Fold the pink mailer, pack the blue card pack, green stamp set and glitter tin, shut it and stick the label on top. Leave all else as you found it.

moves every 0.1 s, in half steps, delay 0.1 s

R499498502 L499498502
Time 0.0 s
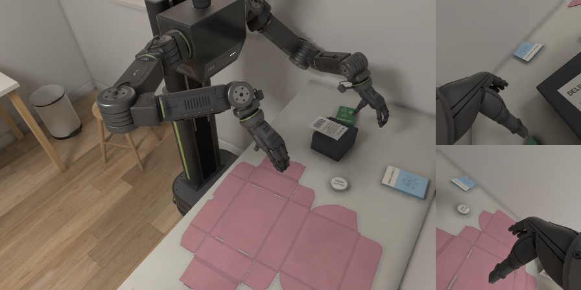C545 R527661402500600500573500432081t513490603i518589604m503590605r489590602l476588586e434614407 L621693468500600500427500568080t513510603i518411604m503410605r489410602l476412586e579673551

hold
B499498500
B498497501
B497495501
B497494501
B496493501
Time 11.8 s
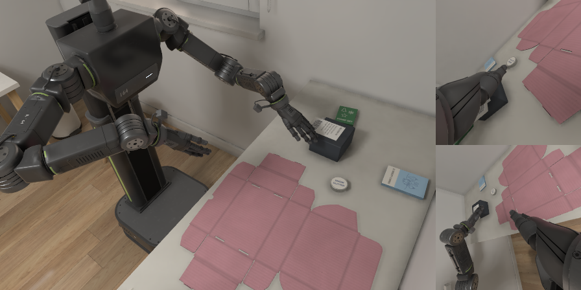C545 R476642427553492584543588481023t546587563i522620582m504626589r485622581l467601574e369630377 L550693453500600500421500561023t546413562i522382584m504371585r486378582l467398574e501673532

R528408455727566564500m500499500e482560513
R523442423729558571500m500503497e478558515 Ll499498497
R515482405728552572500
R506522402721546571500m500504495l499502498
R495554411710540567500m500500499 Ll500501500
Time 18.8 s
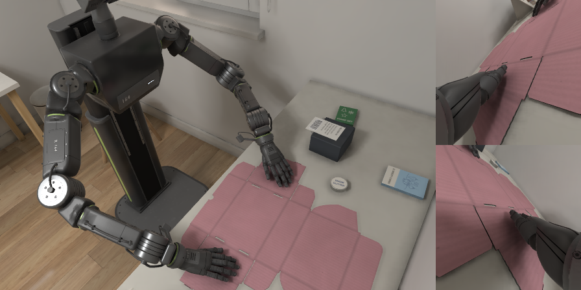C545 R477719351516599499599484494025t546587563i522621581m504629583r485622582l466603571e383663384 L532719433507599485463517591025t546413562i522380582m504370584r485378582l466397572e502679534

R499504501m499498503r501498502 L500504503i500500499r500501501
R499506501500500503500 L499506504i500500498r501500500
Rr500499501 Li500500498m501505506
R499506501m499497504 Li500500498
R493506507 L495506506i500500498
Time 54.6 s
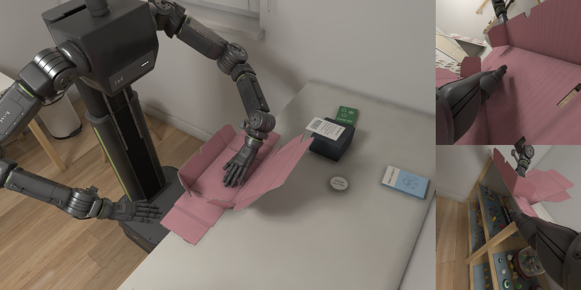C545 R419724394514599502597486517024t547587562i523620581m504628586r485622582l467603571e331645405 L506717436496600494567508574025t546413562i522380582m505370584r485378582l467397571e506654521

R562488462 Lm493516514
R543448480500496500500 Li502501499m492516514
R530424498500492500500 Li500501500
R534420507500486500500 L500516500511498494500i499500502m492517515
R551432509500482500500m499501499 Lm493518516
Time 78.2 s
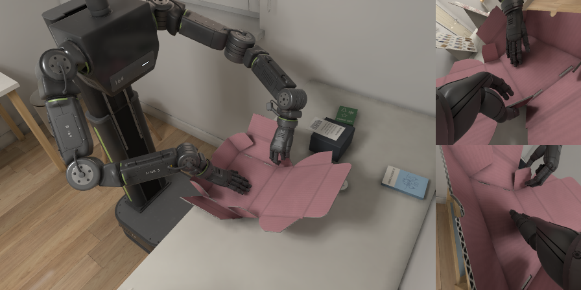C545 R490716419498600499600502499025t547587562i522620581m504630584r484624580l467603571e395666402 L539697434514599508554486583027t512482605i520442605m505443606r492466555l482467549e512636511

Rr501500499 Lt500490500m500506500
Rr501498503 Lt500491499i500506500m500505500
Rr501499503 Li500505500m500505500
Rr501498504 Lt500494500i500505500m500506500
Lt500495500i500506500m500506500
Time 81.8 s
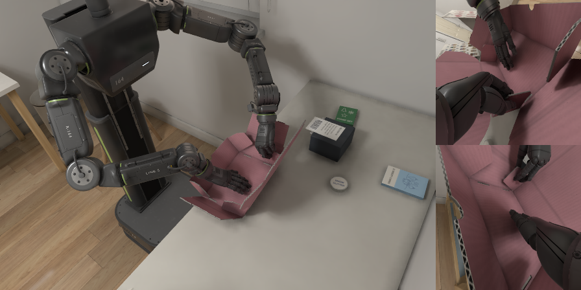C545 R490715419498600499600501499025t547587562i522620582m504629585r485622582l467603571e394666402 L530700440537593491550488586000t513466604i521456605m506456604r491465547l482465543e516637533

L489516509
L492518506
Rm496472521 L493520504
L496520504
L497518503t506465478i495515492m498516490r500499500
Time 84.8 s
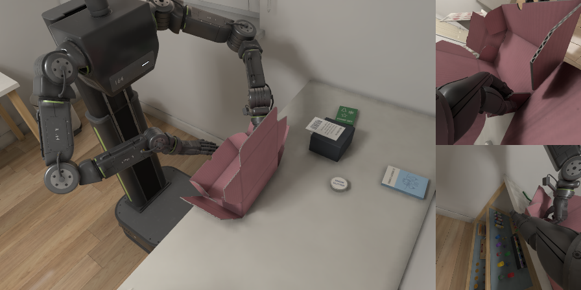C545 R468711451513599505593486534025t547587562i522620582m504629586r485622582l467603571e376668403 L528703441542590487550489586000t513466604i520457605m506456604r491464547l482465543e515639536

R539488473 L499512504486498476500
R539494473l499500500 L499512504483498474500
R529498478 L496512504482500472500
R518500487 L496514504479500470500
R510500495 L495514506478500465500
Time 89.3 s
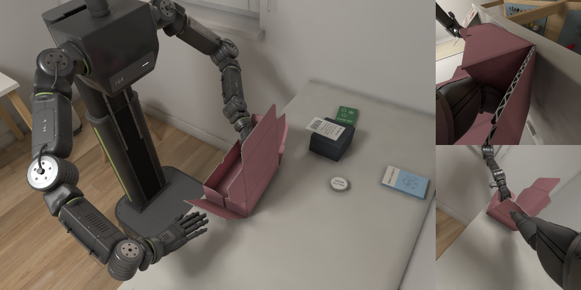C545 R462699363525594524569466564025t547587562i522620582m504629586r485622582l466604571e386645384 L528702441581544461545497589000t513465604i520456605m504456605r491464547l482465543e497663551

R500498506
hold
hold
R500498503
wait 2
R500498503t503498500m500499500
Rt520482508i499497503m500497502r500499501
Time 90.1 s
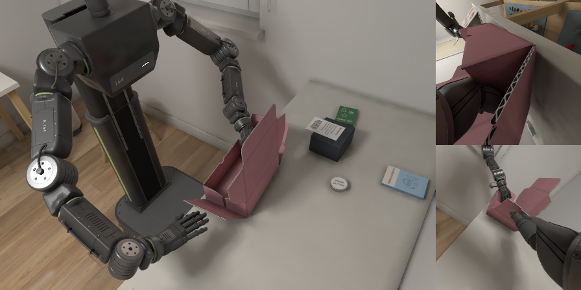C545 R462699364525594524569466564025t547587562i522620582m504629586r485622582l466604571e386645384 L528702441580545461545497589000t513465604i520456605m504456605r491464547l482465543e497663551

Rt525454522i497494506m500492504r502497503l502500500
Rt507426533i496491507m500489504r503494504l504501500
Rt469412526m499486502r503494503l506502499
Rt446424508r503493503l506502499
Rt454454496
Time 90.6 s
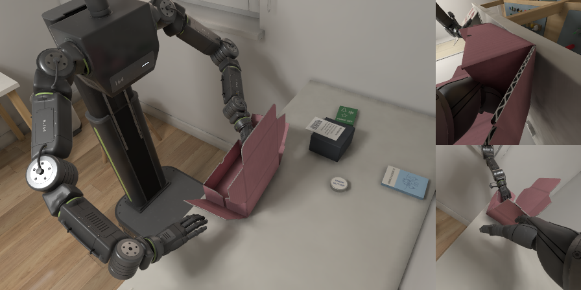C545 R462699364525594524569466564081t551504599i518611589m503614591r488615586l471605570e386645384 L528702441580545461545497589000t513465604i520456605m504456605r491464547l482465543e497663551

Rt474476490r501497501
Rt489490493
Rt496495496
hold
L501506501495500490500t504466479m499517489
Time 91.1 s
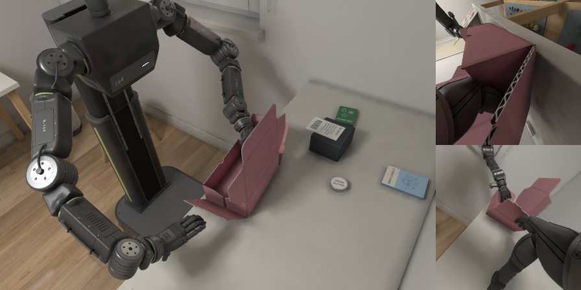C545 R462699364525594524569466564081t513469590i518611589m503611590r490611588l474605569e386645384 L528702441580545461545497589000t513465604i520456605m504456605r491464547l482465543e497663551

Rt499500499 L501504501491500486500
L501500501489500482500
L503500503488500481500
L503502503491500483500
hold
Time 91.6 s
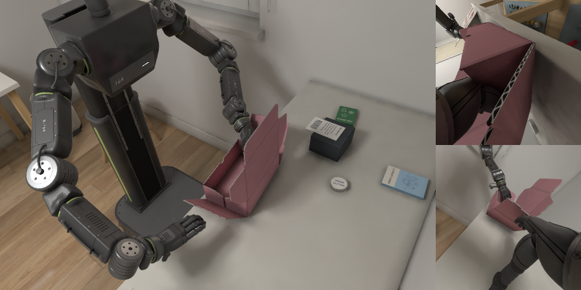C545 R462699364525594524569466564081t512469589i518611589m503611590r490611588l474605569e386645384 L528701441583539459545498589000t513465604i520456605m506456605r491464547l482465543e495666552

hold
L501506501494500489500
L501504501492500488500e473524500
L501504501491500486500
L503502503491500483500t505466479i496516492
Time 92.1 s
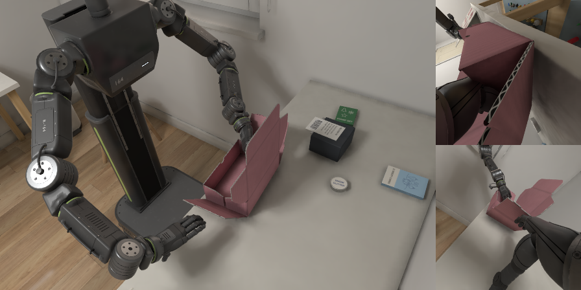C545 R462699364525594524569466564081t512469589i518611589m503611590r490611588l474605569e386645384 L528700441583537459545497589000t513465604i520456605m506456605r491464547l482465543e494666552

L503502503489500482500
hold
hold
hold
hold
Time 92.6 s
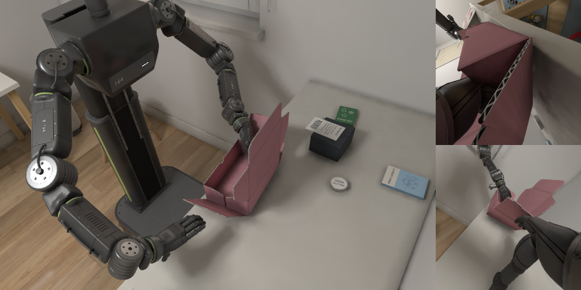C545 R462699364525594524569466564081t512469589i518611589m503611590r490611588l474605569e386645384 L528700441585533459545497589000t513465604i518455605m506456605r491464547l482465543e492667552

R503496508 L501506499492500488500
R508492515501498499500t500500501i500499501m500499501r500499501l500500501 L501504499490500485500
R517480535503496497500t500501501 L503502500488500483500
R529470551505494494500t500502503i500497503m500497503r500497502l501498503 L501502501488500483500
R539458564505492494500t500503503i500499501m500499501r500496503l501497504
R548454566504490496500t500509506i499495503m500497501r500495504l501496505
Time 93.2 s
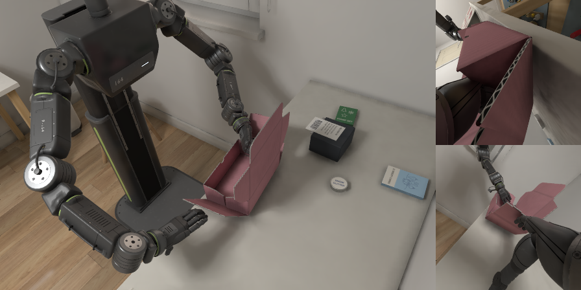C545 R466695370526593526566463565081t512470591i518609591m503609592r490609589l474604571e384645384 L528699441586530458544498590000t513465604i518455605m506456605r491464547l482465543e491669552

R552458559503488497500t500503503i500495504m500495504
R553466552501486499500t500505503i500495504r500495504l501495505e538492500
R548476545501484499500t500505504i500496504m500496504r500495504l501495504e545492501
R547480541500484500500t500503502i500495504m500495504r500495504l501496504
R542488539500486500500t500506504i500494504m500494504r500495503l500496504
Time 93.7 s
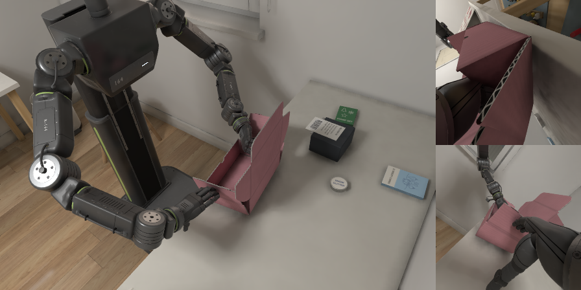C545 R476688382525592530559461571081t512478597i518602597m503604597r490602595l476597578e391644384 L528699442586530459544498590000t513465604i518455605m506456605r491464547l482465543e491669552

R538490535500488500500t500507504i500493504m500492505r500494503l500496504 L500504497491502486500
R535494533500490500500t500507504i500493503r500494503l500495504
R534498531500490500500t500506503i500495503m500493504r500496503l500495504
R532500530500490500500t500506503i500497503m500495503r500496503l500494504e539492509
R531502529500490500500t500506503i500496503m500494503r500494503l500494504e538486506
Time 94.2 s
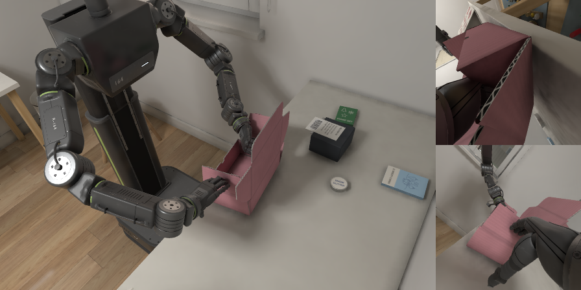C545 R484686389522592533552461576081t512487602i518592602m503593603r490594600l476591584e400644386 L528699442586531459544498590000t513465604i518455605m506456605r491464547l482465543e491668552

R529502530i500495502m500496501
R527506530499494501500t501506501i500492501m500495500r500492501l501496502
R522508529i500491501m500495500r500495500l501497502
R521510528t500506500m500495500r500494500l501495502
R518510525t500505500i500494500m500495500r500496500l500493503
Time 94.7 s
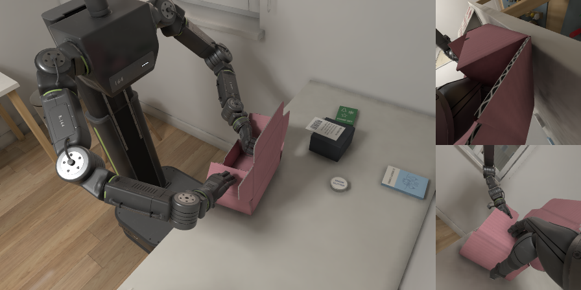C545 R490687395520592534548461578072t513495604i518581605m503579605r490585602l477584588e406643388 L528699442586531459544497590000t513465604i518455605m506456605r491464547l482465543e491668552

R515510522t500506500i500495500r499496500l500495502
R510508515i500498500m500499500r499494500
Rt500513501i500494501m500499501r500495500
Rt500502500i500499500m500503501 Li497517491
Rm500505501
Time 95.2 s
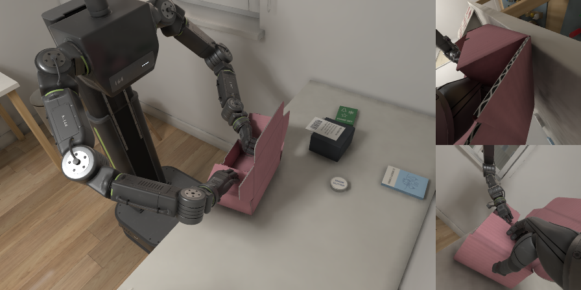C545 R492688398520592534548461578054t513506605i518574606m503572604r489577602l478575592e407644389 L528699442586531459544497590000t513465604i519455605m506456605r491464547l482465543e491668552

Rm500506501
Rm500506501 L500504497
R503502503m500505501
R507504501500498500500m500505501 L498506496494502492500
R514508499500496500500 L498510496496502496500
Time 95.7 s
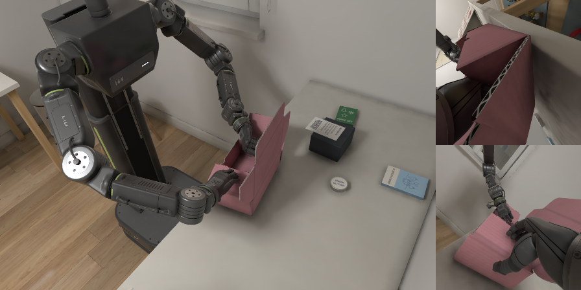C545 R492688398520592534548461578059t513503604i518575605m503576605r490576602l477575592e408644389 L529699442586531459544498590000t514465604i521455605m506456605r491464547l482465543e491668552

R518510498 L498510496497502500500
R520512496499496501500 L497512497499502501500
R517512497497496500500m500501500 L496510499499502501500
R514510497499496499500 L494510500500502500500
R508506500m500499500
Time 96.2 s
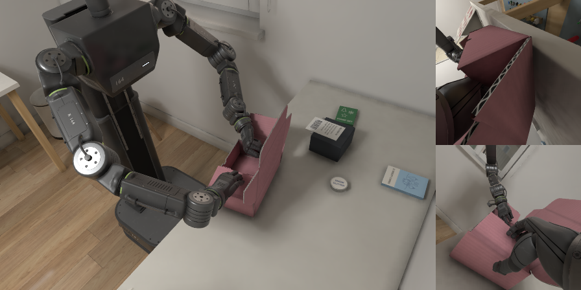C545 R496691397519592534545461580061t513503604i518575605m504579606r490576602l477576591e415643393 L529701441583539460544498590000t514465604i521455605m506456605r491464547l482465543e495665551

R503502500500498500500
Rm499498500
R499500501499500501500m499498500
Rm499497500
hold
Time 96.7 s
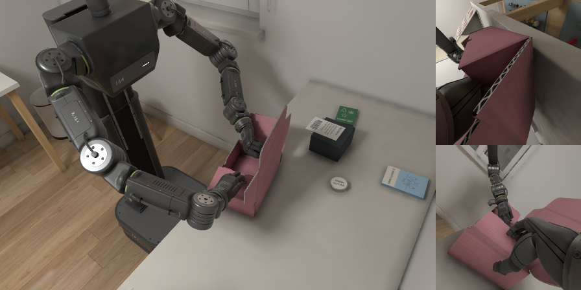C545 R497691397519592535544460580061t513503604i518575605m503578605r490576602l477576591e417643394 L529701441583540460544497590000t514465604i521455605m506456605r491464547l482465543e496665551

R499504504496500502500t500498500i500501500m500498500r500501500l499502499
R508512512490498505500
R513522521483496509500
R515526522478496512500l500503499
R511528518475498512500t500501500i500499500m500499500r500499500l500502499
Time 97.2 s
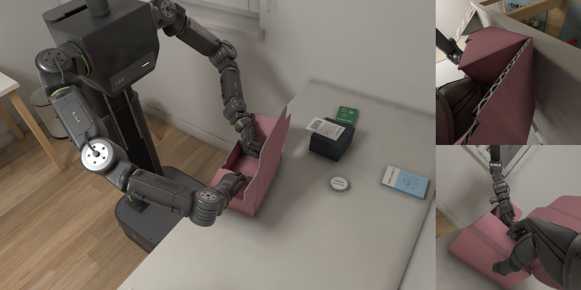C545 R499694399515595529545467583061t513502604i518576605m503575605r490577602l477575592e419642395 L529701441583540460544497590000t514465604i521455605m506456605r491464547l482465543e496665551

R506526511475498512500
R502526507474500514500r500497500l500499500
R499526504472500515500t500509500i500495500m500498500 L494502500497502497500
R500526503472500515500r500493500l500494501 L497502500500500500500
R499524501469500515500l500495501e516484504 L497500500501500501500
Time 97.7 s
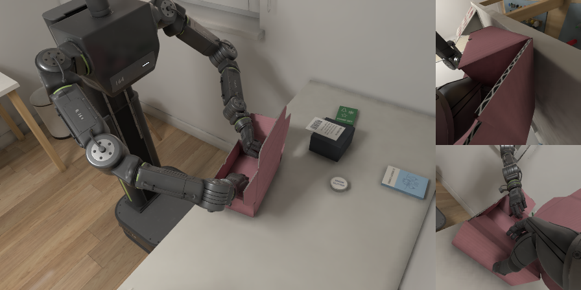C545 R500700400505599510546489588055t513507605i518573605m503574604r490574602l477576591e421641396 L528702441582542460545498590000t514465604i521455605m506456605r491464547l482465543e497664551

R499524501469500515500t500506500i500495500m500495501r500493500l500493500e517482505 L497498500501500501500
R497522500469500515500t500506500i500495500r500495500l500495500 L497496500502502504500
R496520499469500515500t500506500i500495500m500495500r500495500l500496500 L499494499503502506500
R496514496475500512500t500507499i500496500m500496500r500496500l500497500
R496510496482500508500t500508499i500496500m500496500r500496500l500496500 L500498500501500501500
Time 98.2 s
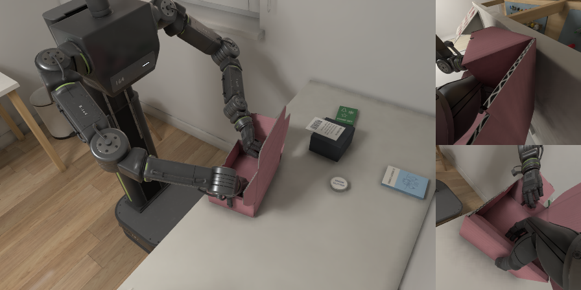C545 R499705399493599487546515588042t513513605i518567605m504568605r490565602l477567592e424637396 L528701441580546461545497589000t514465604i521455605m506456605r491464547l482465543e499661551

R496506493490500505500t501509499i500495500m500495500r500496500l500496500
R496502493494500503500t501510499i500494500m500495500r500498500l500496500
R496502493497500503500t500510498i500493499m500495499r500498499l500497500
R496500493496500502500t500511498i499492499m500494499r500498499l500496500
R496500493t500511498i499491499m500494499l500496500
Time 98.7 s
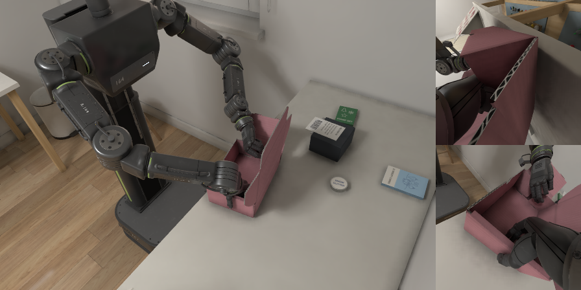C545 R499706397489597480545523586028t513521603i518561605m504562605r490561602l477561592e425637397 L529701441580547462545497589000t514465604i521455605m506456605r491464547l482465543e499661551

R496498493t500511497m500495499
Rt500512497i500492498m500495499r500499500l500497500
Rt500512497i500491498m500495500l500497500
Rt500512497i500491498m500496500l500497500
Rt500513496i500492498m500496499r500499500l500497500
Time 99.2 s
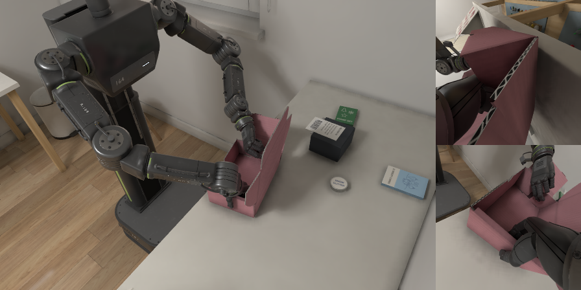C545 R498706396489597479545524586013t513528602i517553604m504555604r490560601l477556592e425637396 L529701441580547462545497589000t514465604i521455605m506457605r491464547l482465543e499661551

Rt501514496i500492498m500496499l500497500
Rt501514495i500492498m500496499r500498500l500497500
Rt501514494i500492497m500496499l500497500 Li495518491m498515490
Rt501516494i499490497m500495499r500498500l500497500
Rt501517493i499489496m500495499r500498500
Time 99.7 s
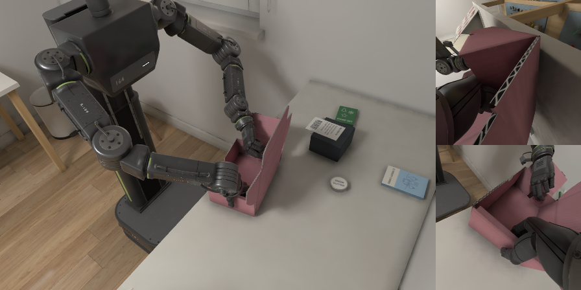C545 R498706396489597479545524586006t513532602i518550604m504551604r490558601l477551592e425637396 L529701441580546462545497589000t514465604i520454605m506456605r491464547l482465543e499661551

Rt501518492m500495498r500498500
R499502501498500493500t502521491i500488495m500494498r500498500l500498500
R499502501495498479500t502520491r500498500
R497502500494496465500t501517493i500490496
R494504500493494458500t501515494i499491497
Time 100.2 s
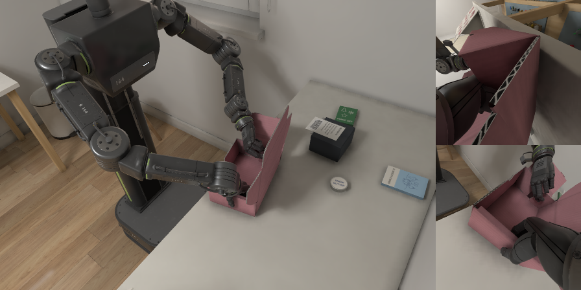C545 R499706396496597477546522586005t513532603i518549604m503550604r490555601l476549592e420638393 L529701441580547462545497589000t514464604i520454605m506456605r491464547l482465543e499661551

R496504499494494456500t501514495i499492498m501495498r500499500
R497506500494496456500t501513495
R497508500494496456500i500493498e440522482
R497508500493496455500t501513495i500494498m500496498e441522487
R497508500493494455500i500495498
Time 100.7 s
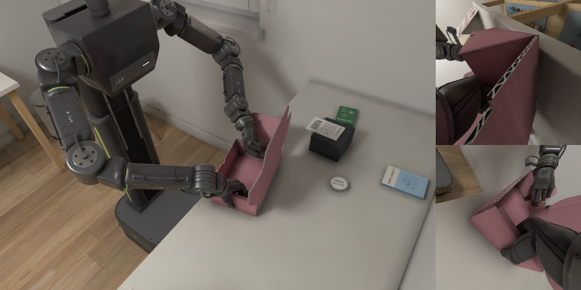C545 R499706396528592473548511587005t512531603i517548604m504549604r490553601l476549592e406642387 L529701441580546462545497589000t514465604i520454605m506456605r491464547l482465543e499661551

R499508499493494455500t501512496
R499508499496496463500
R500506500496498477500t502512496i500496499l501499500
hold
Rt503512496 Lt503467480i496519490
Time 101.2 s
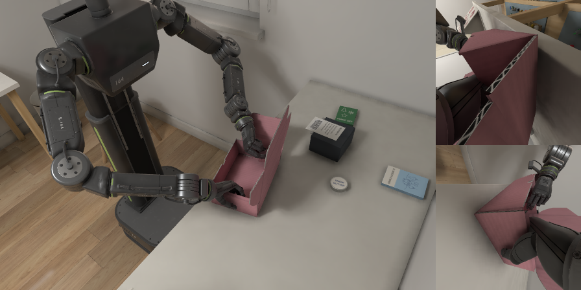C545 R500706395552580471547502588005t511531603i518548604m504549604r490553601l476549592e398646387 L529701441580546462545497589000t514465604i520454605m506456605r491464547l482465543e499661550

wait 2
R499506501l500499499
R499512501
R500516500t503512496
R500522500i500497499
R499524501
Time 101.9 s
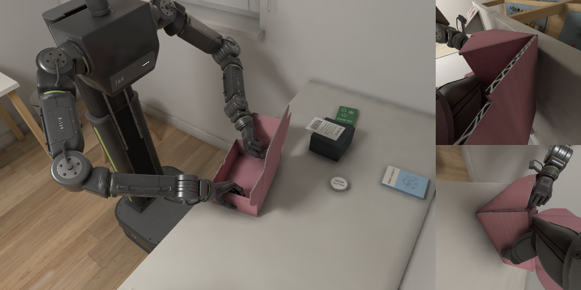C545 R500707395552580470547502588005t511530603i518548604m504548603r490553601l476549591e398647388 L529701442580546462545497589000t514464604i519454605m506456605r491464547l482465543e499661550

R499524501t503514495i499496498m500499500
R499526501
R500526500
R500526500
R500528500500498497500
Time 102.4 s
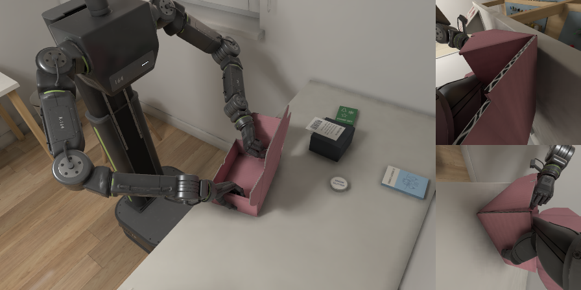C545 R500708396551581470548502588005t510530603i517547603m504549604r490553601l476549591e399647388 L529701442580547462545497589000t514464604i519454605m506456605r491464547l482465543e499661550

hold
hold
hold
hold
hold
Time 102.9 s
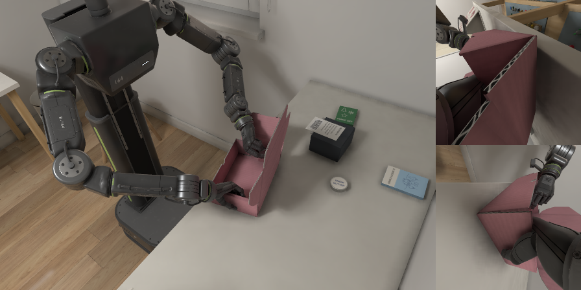C545 R500708396551581470548502588005t510530603i517547603m504549604r490553601l476549591e399647388 L528701442580547462545497589000t514464604i519454605m506456605r491464547l482465543e499661550

hold
hold
Lt502468480
hold
hold
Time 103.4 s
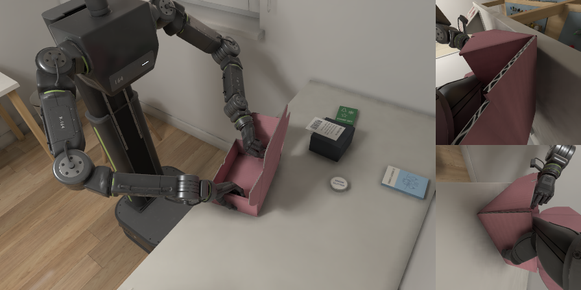C545 R500708396551581470548502588005t510530603i517547603m504549604r490553601l476549591e399647388 L528701442580547462545497589000t514464604i519454605m506456605r491464547l482465543e499661550

R500524500497498497500t506523489i500491496m500496498r500498500 L498500496503494503500
R499520501496498499500t507529484i500487494m500494497l501499500 L498500496504486507500
R500518503494498500500t507530484r500497499 L498500493508478512500
R502516504493500502500i500486494m500493497r500497499 L500498494509474514500t502470483i496518491m498514491
R502514504493500502500 L500498494507478510500t500485493i499509496m499507496
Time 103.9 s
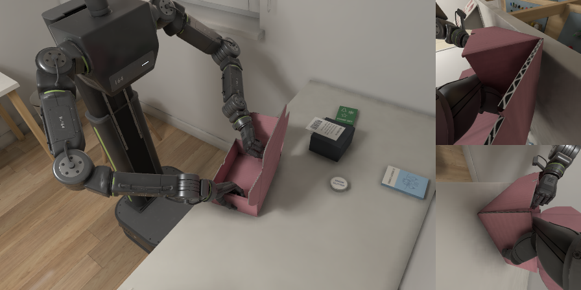C545 R500708395549581468548505587004t510531603i517547603m503548603r490551601l477549592e399646388 L528701441580552471536496593000t513464604i519454605m506456605r491464547l482465543e499662547

Lt500499500i499500500m499500500
L499498499501494501500t500501500i499499500m500499500
L500498500t500501500i499498500m500498500
Lt500501499i500498499m500498499
Lt499502499i499497500m500497500
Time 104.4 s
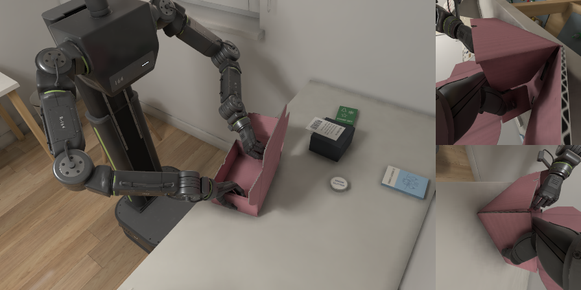C545 R500708396549580467548507587004t510531603i519547603m503548603r490550601l477548591e399646387 L528701441581555479529495596002t514468604i520452606m505454605r491464547l482465543e499663546

Lt499506500i500494500m500493500r500501503l500501503
Lt498507500i500496500
Lt498506500m500496500r500502504
Lt498504500r500501504l501502503
Lt499507500i500497500m500496500r500501504l501501503
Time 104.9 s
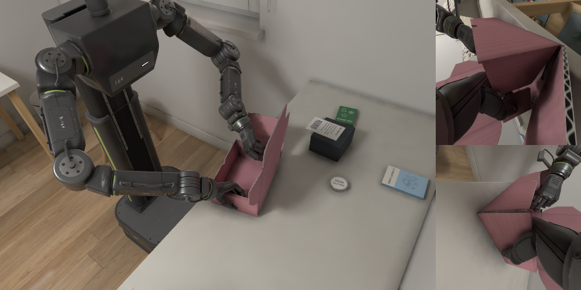C545 R500708396549580467548507587004t510531603i520547603m503548603r490550601l477548591e399646388 L528701441581555479529495596015t513475604i519447605m505447605r491466551l481466546e499663546

Lr500500504l501501502
Lr500500502l500500501
Lt500502500i501498500l500500501
L496476504
L486440509t500499500
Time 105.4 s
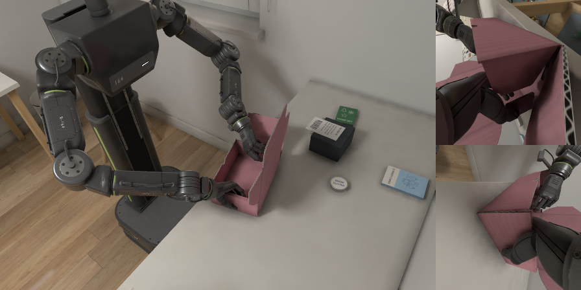C545 R500708396549580467548507587004t510531603i520547603m503548603r490550601l477548591e399646388 L528701441581555479529495596026t512482604i520444605m505444605r492466555l482468549e499662546

L481412526503500508500t501497500e538452527
L479404552511500521500t501499500i500498500m500497500e547432541
L483414577517500535500t501504500i500493500m500492500
L487428600521500545500t500502500i500496500m500495500
L494444612524500550500t500505500i500495500m500495500
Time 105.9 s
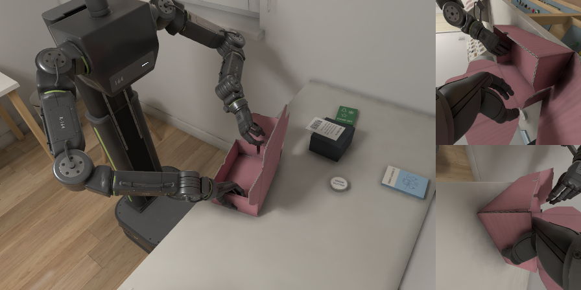C545 R500708396549580467548507587004t510531603i520547603m503548603r490550601l477548591e399646387 L524683451572567482530493595031t513482604i520439605m505439605r492466555l482467549e507648556

L503454620525500553500t500504500i500495500m500495500
L517470620518500555500t500506500i500494500m500495500l500500501
L535486618505498554500t500510500i500490500m500491500
L548502616492496553500t500514500i500487500m500487500
L555514614481492550500t500517500i500484500m500484500
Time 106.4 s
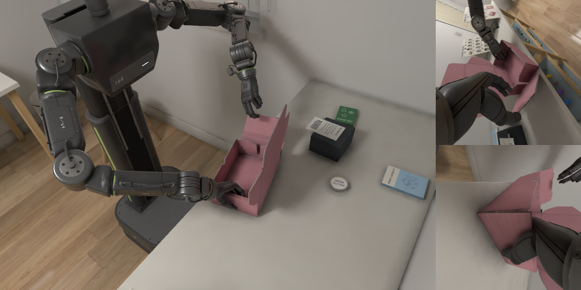C545 R500708396549580467548507587004t510531603i520547603m503548603r490550601l477548591e399646387 L526677477541591492533494594049t513491604i520429605m505430605r492466555l482468550e506628577

L555534600473490549500t500513500i499490500m500488500
L550560582472488548500i499493500m500493500
L536590547472488548500
R500514503 L516616509472488548500i500499500
L501602487476490538500
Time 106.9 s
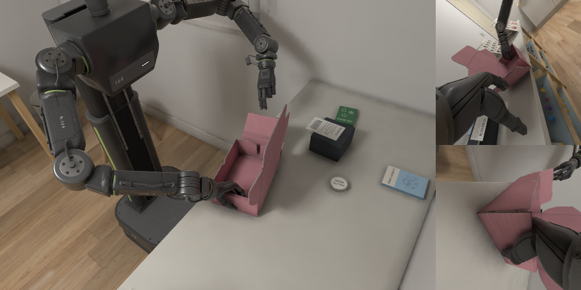C545 R500708396549580467548507587004t510531603i519547603m503548603r490550601l477548591e399646388 L535689495506597475523523594079t512507604i520414605m506415606r492466555l482468550e502629583

L497562486
L497522494
hold
hold
L499500499
